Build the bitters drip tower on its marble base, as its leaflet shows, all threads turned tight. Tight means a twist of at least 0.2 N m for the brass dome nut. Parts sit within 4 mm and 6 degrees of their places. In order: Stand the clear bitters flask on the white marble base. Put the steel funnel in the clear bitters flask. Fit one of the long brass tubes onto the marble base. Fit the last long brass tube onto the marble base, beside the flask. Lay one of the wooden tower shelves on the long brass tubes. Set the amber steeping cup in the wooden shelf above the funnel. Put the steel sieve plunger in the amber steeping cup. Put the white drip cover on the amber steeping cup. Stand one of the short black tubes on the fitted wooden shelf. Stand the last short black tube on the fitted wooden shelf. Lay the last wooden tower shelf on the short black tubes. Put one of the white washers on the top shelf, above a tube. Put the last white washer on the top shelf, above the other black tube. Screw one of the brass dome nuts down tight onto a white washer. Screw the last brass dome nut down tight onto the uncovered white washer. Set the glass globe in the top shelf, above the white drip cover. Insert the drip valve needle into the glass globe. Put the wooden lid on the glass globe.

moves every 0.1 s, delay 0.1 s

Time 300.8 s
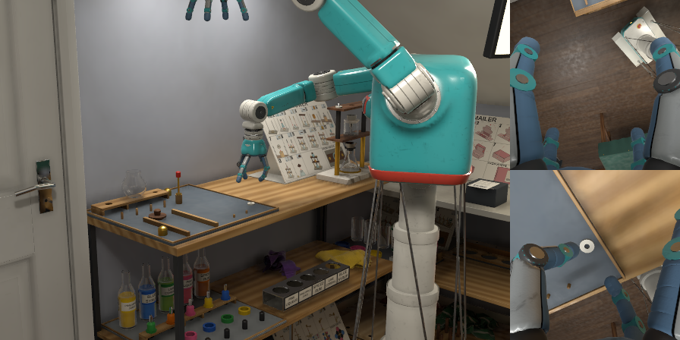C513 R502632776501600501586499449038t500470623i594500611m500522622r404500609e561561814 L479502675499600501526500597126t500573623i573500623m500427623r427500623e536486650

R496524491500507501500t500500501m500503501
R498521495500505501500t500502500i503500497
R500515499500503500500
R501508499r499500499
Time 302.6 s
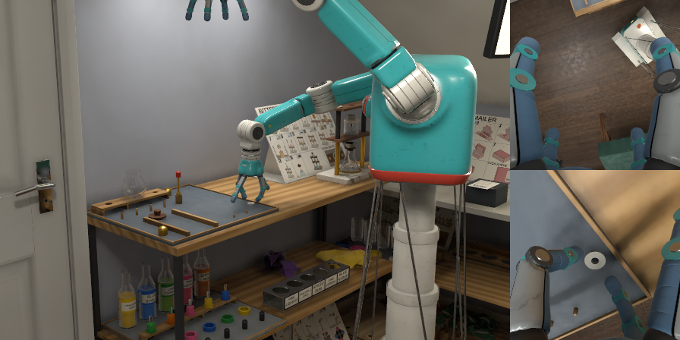C513 R500647773500600500581500442035t500475623i594500611m500524623r404500608e559570807 L479502675499600501526500597126t500573623i573500623m500427623r427500623e536486650

R501502499
R501502500
R500502500
R500502500
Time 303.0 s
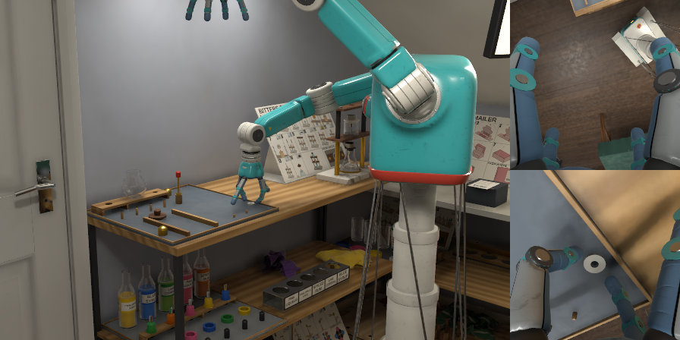C513 R500649773500600500581500442035t500475623i594500611m500524623r404500608e560571807 L479502675499600501526500597126t500573623i573500623m500427623r427500623e536486650

R501501500
R501501500
R501501500
R501502500
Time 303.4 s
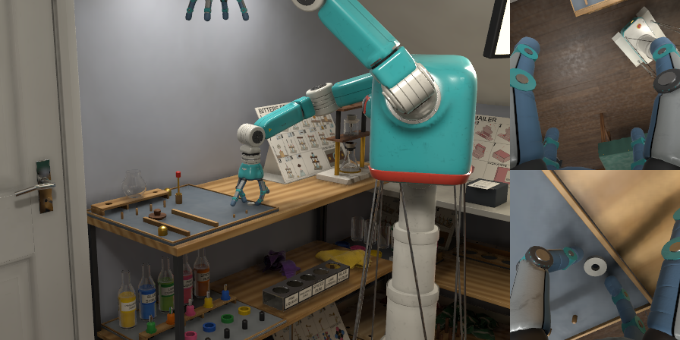C513 R500650773500600500581500442035t500475623i594500611m500524623r404500608e559572806 L479502675499600501526500597126t500573623i573500623m500427623r427500623e536486650

R501498500
R501498500
hold
hold
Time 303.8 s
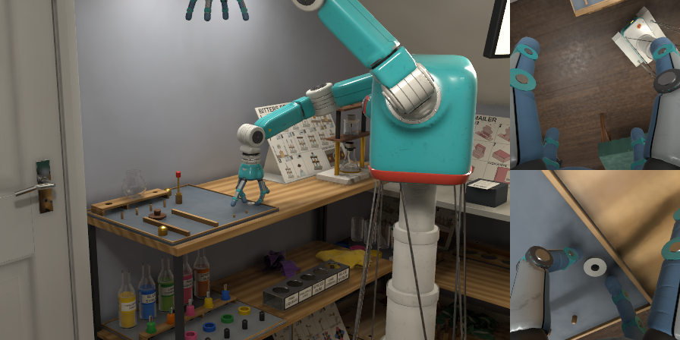C513 R500650773500600500581500442036t500475623i594500611m500525623r404500608e559572806 L479502675499600501526500597126t500573623i573500623m500427623r427500623e536486650

hold
hold
Rt500501500i502500498m500498500
Rt500505500m500495500
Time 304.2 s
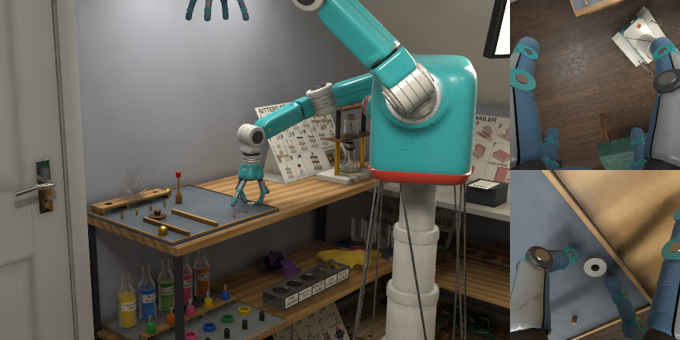C513 R500650773500600500581500442036t500475623i594500611m500525623r404500608e559572806 L479502675499600501526500597126t500573623i573500623m500427623r427500623e536486650

R501499500m500494500
Rt500505500i503500497m500494500
Rt500505500m500494500
Rt500505500m500494499
